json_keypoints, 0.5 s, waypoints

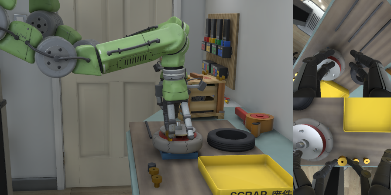R 466 -121 127, 7 1 -100, 2 -100 -1, 126, tips 19 -99 131, 18 104 128, -18 19 149, -18 -19 148. L 496 99 143, 0 1 -100, 80 59 0, 39, tips 18 28 147, 18 -27 146, -18 -27 147, -18 27 146. Base. Camera 275 -1089 442, 11 97 -22, 99 -11 1
{"right": {"points": [458.4, -122.6, 246.6, 465.0, -47.9, 127.7, 467.9, -194.0, 126.0], "thumb": [18.8, -98.8, 130.8], "index": [18.4, 104.1, 127.8], "middle": [-18.4, 18.9, 148.9], "ring": [-18.4, -19.0, 148.3]}, "left": {"points": [496.6, 97.5, 263.0, 519.8, 116.4, 143.1, 472.4, 81.4, 142.9], "thumb": [18.3, 27.7, 146.9], "index": [18.4, -27.2, 146.5], "middle": [-18.4, -26.8, 146.5], "ring": [-18.4, 27.4, 146.5]}, "base": [0.0, 0.0, 0.000]}

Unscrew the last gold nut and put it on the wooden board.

{"right": {"points": [416.6, -246.3, 203.0, 485.6, -221.0, 83.3, 354.3, -285.2, 83.2], "thumb": [18.8, -99.0, 130.6], "index": [18.4, 105.1, 126.8], "middle": [-18.4, 9.1, 145.7], "ring": [-18.4, -7.7, 144.8]}, "left": {"points": [504.4, -12.7, 256.5, 529.6, 2.3, 136.4, 478.3, -27.0, 136.6], "thumb": [18.3, 27.8, 147.1], "index": [18.4, -27.7, 146.2], "middle": [-18.4, -27.9, 146.1], "ring": [-18.4, 27.7, 146.5]}, "base": [0.0, 0.1, 0.000]}
